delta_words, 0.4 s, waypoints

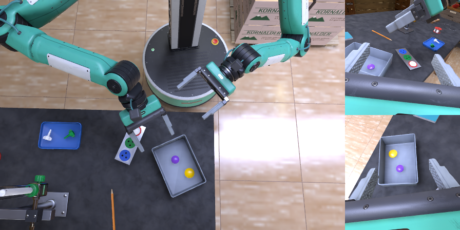R -46 736 110, 37 67 -64, -87 1 -50, 90. L 65 735 227, -78 13 -61, -62 0 79, 110. Camera 933, 0 97 24, 100 0 0

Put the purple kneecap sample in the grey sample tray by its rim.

done
